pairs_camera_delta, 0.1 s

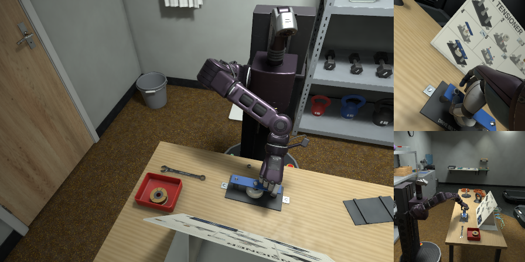R 237 177 803, 7 74 67, -32 66 -68, 14, tips 14 21 90, 14 58 92, 5 36 61, -9 34 52, -18 33 48. Base. Camera 771, -8 -70 -71

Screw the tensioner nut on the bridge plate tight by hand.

position x=-7 y=+5 z=-4 rotation rx=+2.7 ry=+0.2 rz=-0.4 grip=-1 thumb thumb_x=+0 thumb_y=+0 thumb_z=+0 index index_x=+0 index_y=+0 index_z=+0 middle middle_x=+0 middle_y=+1 middle_z=+1 ring ring_x=+0 ring_y=+0 ring_z=+2 little little_x=+0 little_y=+0 little_z=+1 | base forward=+0 left=+0 turn_left=+0.0
